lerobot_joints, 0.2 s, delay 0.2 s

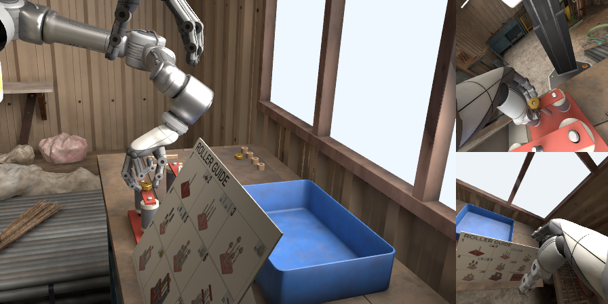R joints 67 82 -29 98 -100 91 -147, 596 -374 470, 0 0 -100, 100 -6 0, 104, tips 9 -10 133, 25 112 135, 7 113 135, -11 113 131. L joints 76 21 -72 83 115 -84 -84, 525 -75 125, 0 1 -100, 93 38 0, 25, tips 15 -30 134, 26 -71 135, 7 -71 135, -12 -47 60. Torso joints 783. Base. Camera 715 -1089 569, 0 94 -33, 100 1 4
{"right_j1.pos": 66.6, "right_j2.pos": 82.2, "right_j3.pos": -29.0, "right_j4.pos": 97.8, "right_j5.pos": -100.5, "right_j6.pos": 91.0, "right_j7.pos": -146.9, "right_grip.pos": 100, "right_thumb_x.pos": 8.8, "right_thumb_y.pos": -10.0, "right_thumb_z.pos": 133.1, "right_index_x.pos": 24.9, "right_index_y.pos": 112.2, "right_index_z.pos": 134.9, "right_middle_x.pos": 6.5, "right_middle_y.pos": 112.7, "right_middle_z.pos": 135.3, "right_ring_x.pos": -11.4, "right_ring_y.pos": 113.1, "right_ring_z.pos": 131.3, "left_j1.pos": 76.5, "left_j2.pos": 20.7, "left_j3.pos": -72.2, "left_j4.pos": 83.3, "left_j5.pos": 114.9, "left_j6.pos": -83.6, "left_j7.pos": -84.3, "left_grip.pos": 24, "left_thumb_x.pos": 15.2, "left_thumb_y.pos": -29.9, "left_thumb_z.pos": 134.2, "left_index_x.pos": 25.9, "left_index_y.pos": -71.3, "left_index_z.pos": 135.4, "left_middle_x.pos": 6.6, "left_middle_y.pos": -70.8, "left_middle_z.pos": 135.3, "left_ring_x.pos": -11.6, "left_ring_y.pos": -47.0, "left_ring_z.pos": 60.1, "t1.pos": 782.8, "forward.pos": 0.0, "left.pos": 0.0, "turn_left.pos": 0.0}

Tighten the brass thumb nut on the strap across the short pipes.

{"right_j1.pos": 66.3, "right_j2.pos": 82.3, "right_j3.pos": -29.0, "right_j4.pos": 97.7, "right_j5.pos": -100.4, "right_j6.pos": 90.8, "right_j7.pos": -147.1, "right_grip.pos": 100, "right_thumb_x.pos": 8.8, "right_thumb_y.pos": -9.9, "right_thumb_z.pos": 133.1, "right_index_x.pos": 24.9, "right_index_y.pos": 112.2, "right_index_z.pos": 134.9, "right_middle_x.pos": 6.5, "right_middle_y.pos": 112.7, "right_middle_z.pos": 135.4, "right_ring_x.pos": -11.4, "right_ring_y.pos": 113.0, "right_ring_z.pos": 131.4, "left_j1.pos": 74.3, "left_j2.pos": 33.7, "left_j3.pos": -78.6, "left_j4.pos": 104.2, "left_j5.pos": 97.4, "left_j6.pos": -50.6, "left_j7.pos": -31.8, "left_grip.pos": 29, "left_thumb_x.pos": 15.2, "left_thumb_y.pos": -28.0, "left_thumb_z.pos": 134.0, "left_index_x.pos": 25.9, "left_index_y.pos": -73.5, "left_index_z.pos": 135.5, "left_middle_x.pos": 6.6, "left_middle_y.pos": -74.4, "left_middle_z.pos": 135.0, "left_ring_x.pos": -11.1, "left_ring_y.pos": -46.4, "left_ring_z.pos": 60.4, "t1.pos": 783.1, "forward.pos": 0.0, "left.pos": 0.0, "turn_left.pos": 0.0}
